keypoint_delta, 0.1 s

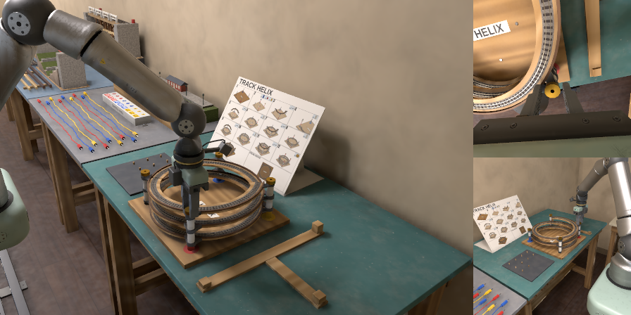R -96 555 836, -1 100 0, 47 0 -88, 34. Base. Camera 691, 1 45 89, 100 -3 0

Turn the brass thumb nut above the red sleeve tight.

R500500500482500482519500516 B500500500
